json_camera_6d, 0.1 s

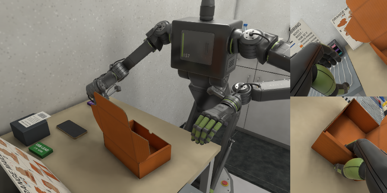R -118 169 978, 2 90 44, 71 30 -64, 3, tips 16 51 123, 21 70 124, 4 69 124, -12 67 120, -27 68 109. L 184 141 747, -39 92 7, 66 22 72, 52, tips 15 -14 124, 21 -80 125, 4 -81 125, -12 -81 122, -27 -83 109. Base. Camera 1402, -2 -90 -44
{"right": {"position": [-0.118, 0.169, 0.978], "rotation": [0.705, -0.328, 0.629, 0.709, 0.298, -0.639], "gripper": 0.003, "thumb": [0.016, 0.051, 0.123], "index": [0.021, 0.070, 0.124], "middle": [0.004, 0.069, 0.124], "ring": [-0.012, 0.067, 0.120], "little": [-0.027, 0.068, 0.109]}, "left": {"position": [0.184, 0.141, 0.747], "rotation": [-0.643, -0.328, 0.692, 0.660, 0.221, 0.718], "gripper": 0.052, "thumb": [0.015, -0.014, 0.124], "index": [0.021, -0.080, 0.125], "middle": [0.004, -0.081, 0.125], "ring": [-0.012, -0.081, 0.122], "little": [-0.027, -0.083, 0.109]}, "base": [0.000, 0.000, 0.000]}

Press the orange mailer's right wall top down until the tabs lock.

{"right": {"position": [-0.118, 0.169, 0.979], "rotation": [0.706, -0.325, 0.629, 0.708, 0.299, -0.640], "gripper": 0.000, "thumb": [0.017, 0.078, 0.108], "index": [0.020, 0.052, 0.119], "middle": [0.004, 0.062, 0.121], "ring": [-0.012, 0.063, 0.119], "little": [-0.028, 0.069, 0.109]}, "left": {"position": [0.185, 0.140, 0.748], "rotation": [-0.644, -0.328, 0.692, 0.658, 0.223, 0.719], "gripper": 0.052, "thumb": [0.015, -0.014, 0.124], "index": [0.021, -0.080, 0.125], "middle": [0.004, -0.081, 0.125], "ring": [-0.012, -0.081, 0.122], "little": [-0.027, -0.083, 0.109]}, "base": [0.038, -0.011, 0.011]}
